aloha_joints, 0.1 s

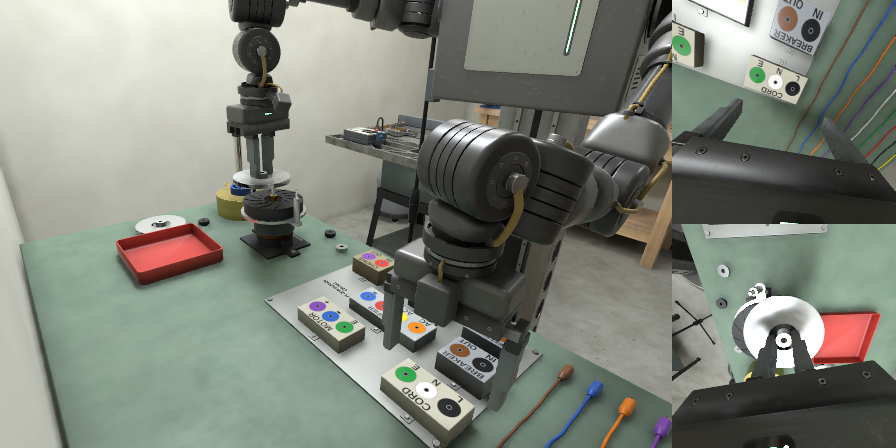R joints 102 43 -115 107 -72 4 -119, 497 -317 1041, 0 0 -100, 100 5 0, 20. L joints 43 -9 0 67 -20 -110 24, 640 153 960, 0 0 -100, 0 100 0, 110. Torso joints 863. Base. Camera 956 278 1253, -69 -60 -40, -67 74 3
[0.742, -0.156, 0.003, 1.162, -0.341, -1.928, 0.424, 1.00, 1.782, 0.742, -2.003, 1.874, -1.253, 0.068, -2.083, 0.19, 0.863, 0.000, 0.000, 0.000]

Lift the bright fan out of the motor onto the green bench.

[0.740, -0.157, 0.004, 1.167, -0.341, -1.932, 0.425, 1.00, 1.719, 0.604, -2.015, 1.642, -1.205, 0.095, -2.163, 0.00, 0.862, 0.000, 0.000, 0.000]
